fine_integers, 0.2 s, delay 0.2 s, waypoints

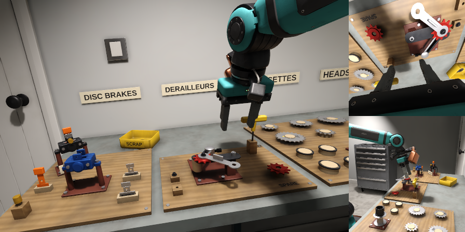R 543 -40 952, 32 -8 -95, 27 96 1, 60. Camera 175 264 1108, 91 -33 -26, -36 -93 -8
54305,-3951,95203,3824,27854,-565,6004

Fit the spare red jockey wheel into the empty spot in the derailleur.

48413,-7574,92477,4336,27478,-796,6004
